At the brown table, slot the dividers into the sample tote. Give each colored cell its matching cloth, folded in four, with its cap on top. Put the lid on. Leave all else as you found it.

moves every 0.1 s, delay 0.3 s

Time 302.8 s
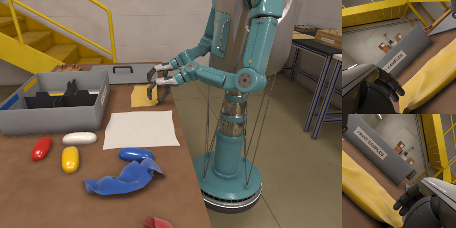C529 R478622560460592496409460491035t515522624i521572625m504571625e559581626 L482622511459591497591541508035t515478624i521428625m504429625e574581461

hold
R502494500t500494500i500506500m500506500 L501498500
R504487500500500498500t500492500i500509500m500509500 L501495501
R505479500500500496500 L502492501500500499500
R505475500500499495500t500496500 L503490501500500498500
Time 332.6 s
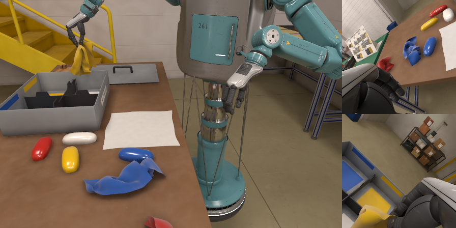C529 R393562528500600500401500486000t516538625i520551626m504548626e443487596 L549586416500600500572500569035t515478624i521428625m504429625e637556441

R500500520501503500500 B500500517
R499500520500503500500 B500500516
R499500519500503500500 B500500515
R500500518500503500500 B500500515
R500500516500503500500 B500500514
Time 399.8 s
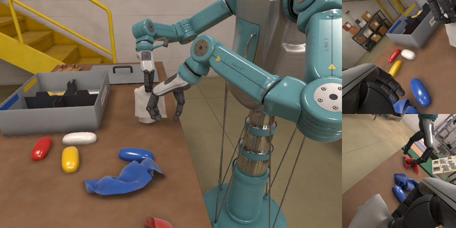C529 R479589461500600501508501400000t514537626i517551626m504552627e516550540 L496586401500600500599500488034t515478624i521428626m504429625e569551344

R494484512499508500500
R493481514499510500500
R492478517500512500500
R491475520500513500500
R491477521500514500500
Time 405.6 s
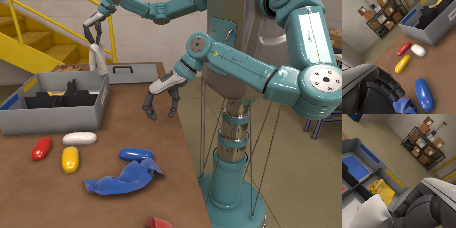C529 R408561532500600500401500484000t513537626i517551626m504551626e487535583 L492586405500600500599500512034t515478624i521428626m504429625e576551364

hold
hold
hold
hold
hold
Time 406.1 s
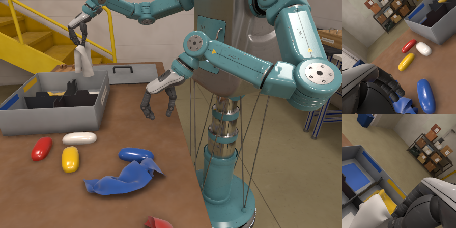C529 R397561526500600500403500477000t514537626i517551626m504551626e468535583 L491586406500600500598500519034t515478624i521428626m504429625e578551374

hold
hold
hold
hold
hold
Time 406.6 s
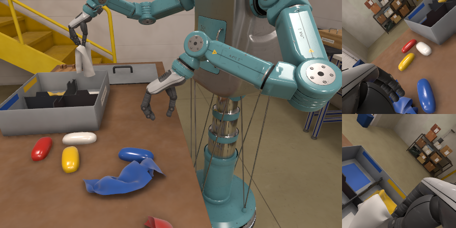C529 R397561526500600500403500477000t514537626i517551626m504551626e468535583 L491586406500600500598500519034t515478624i521428626m504429625e578551374

hold
R500502500
R500506500500499500500
R501510500500498500500
R501512500500497500500
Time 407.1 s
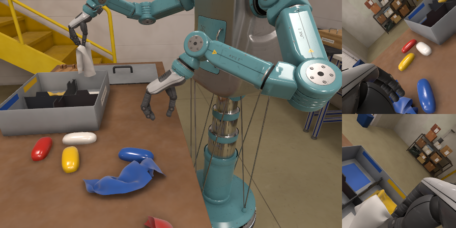C529 R397561526500600500403500477000t514537626i517551626m504551626e468535583 L491586406500600500598500519034t515478624i521428626m504429625e578551374

R501515500500497500500
R501518500500497500500
R501522500500496500500
R501524500500496500500
R502526500500497500500
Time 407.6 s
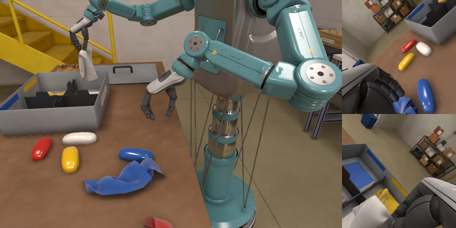C529 R397568526500600500404500473000t514537626i517551626m504551626e469537583 L491586406500600500598500519034t515478624i521428626m504429625e578551374

R502526500500497500500
R502524500
R504522501500498500500
R508517501
R512512501500499499500
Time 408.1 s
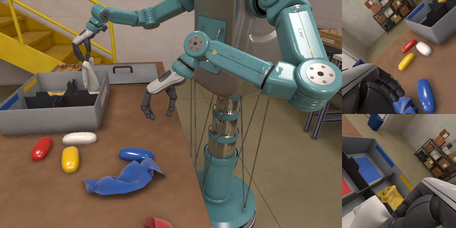C529 R398581526501600500406501467000t514537626i517551626m504551626e472541584 L491586406500600500598500519034t515478624i521428626m504429625e578551374

R513507501501500498500
R512505501
R509504501
R507502501500500499500
hold
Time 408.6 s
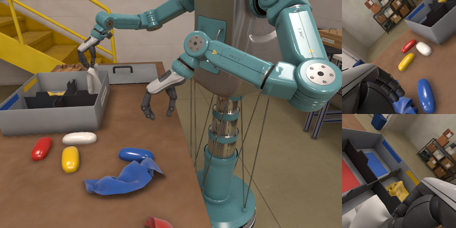C529 R403587526502600501406502466000t514537626i517551626m504551627e475544587 L491586406500600500598500519034t515478624i521428626m504429625e578551374

R501500500500500499500
hold
R500500500
hold
hold
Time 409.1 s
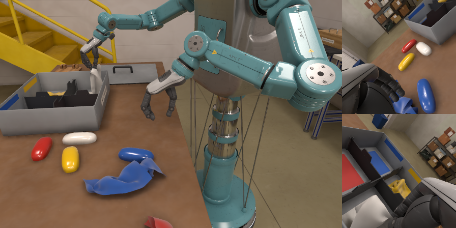C529 R406588527503600501406503466000t514537626i517551626m504551626e476544588 L491586406500600500598500519034t515478624i521428626m504429625e578551374

hold
R502500500
R504500500
R506501501500501499500
R508501501
R510501501501501499500
R512501502501501499500
R513502502501501498500
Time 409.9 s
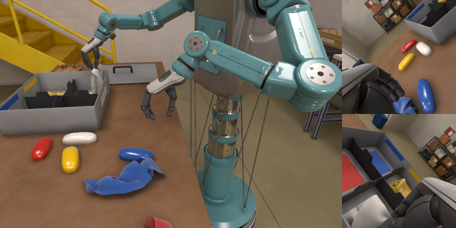C529 R407589527504600501406504466000t514537626i517551626m504551626e477544589 L491586406500600500598500519034t515478624i521428626m504429625e578551374

R512502502
R509505501500501499500
R506508501
R502510500
R499512500
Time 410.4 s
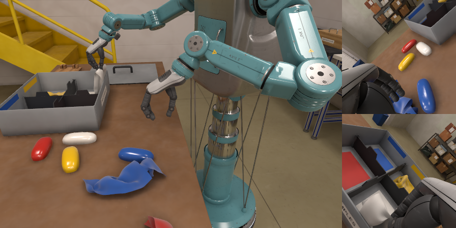C529 R413589527506600502405506468000t514537626i517551626m504551626e479544592 L491586406500600500598500519034t515478624i521428626m504429625e578551374

R496512500
R494511499
R493510499
R491510499500501500500
R490509499
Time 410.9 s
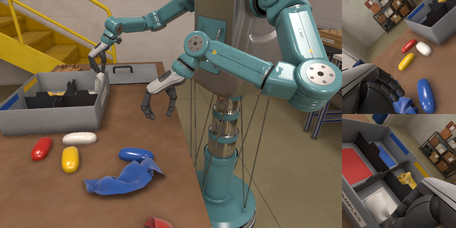C529 R414595528506600502405507469000t514537626i517551626m504551627e480545592 L491586406500600500598500519034t515478624i521428626m504429625e578551374

R489507498500501501500
R489506499500501502500
R489506499500501502500
R488506499500501502500
R488506498
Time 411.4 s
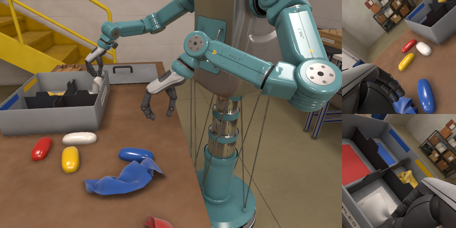C529 R409599527506600502405507470000t514537626i517551626m504551627e479548588 L491586406500600500598500519034t515478624i521428626m504429625e578551374

R489506498499502502500
R489506499499503502500
R489506499499503503500
R490507499499502503500
R490507499499502504500
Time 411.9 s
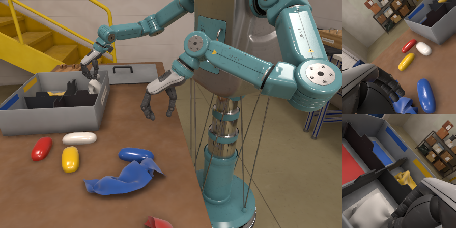C529 R403603526503600501404504472000t514537626i517551626m504551627e477550584 L491586406500600500598500519034t515478624i521428626m504429625e578551374

R490507498499503504500e498502494
R491506498500503503500
R493505499500502503500
R495504499499501502500
R496503500499501501500
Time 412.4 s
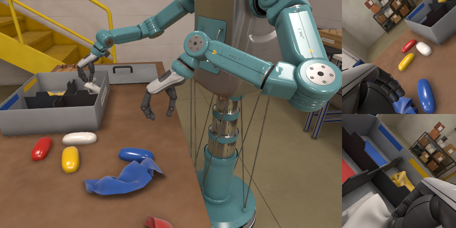C529 R397606526498600499403498477000t514537626i517551626m504551627e477552580 L491586406500600500598500519034t515478624i521428626m504429625e578551374

R498501500500501501500
R499500500
hold
hold
hold
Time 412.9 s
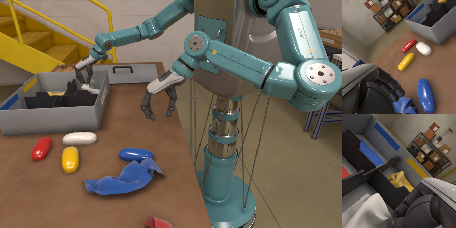C529 R394608525495600499402495479000t513537626i517551626m504551627e476553578 L491586406500600500598500519034t515478624i521428626m504429625e578551374

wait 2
R499502500
R497503500500501501500
R496504499
R497504499499501501500
R497504499499501501500
R496505500500501502500
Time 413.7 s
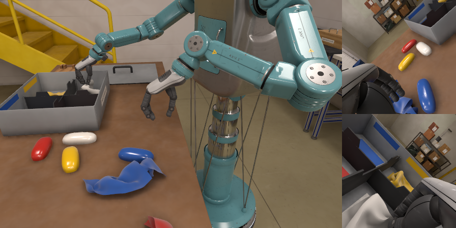C529 R394609525494600499402494480000t514537626i517551626m504551627e476553578 L491586406500600500598500519034t515478624i521428626m504429625e578551374

R496505499
R497504499500501501500
R496504499499501501500
R496504499499501502500
R496504499
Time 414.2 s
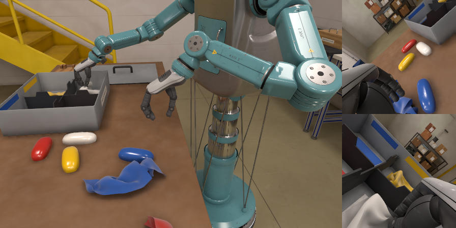C529 R392611525492600499402492481000t513537626i517551626m504551627e476554576 L491586406500600500598500519034t515478624i521428626m504429625e578551374

R497504500500501501500
R496504500500501501500
R496505500500501501500
R496505499500501502500
R497504499500501502500
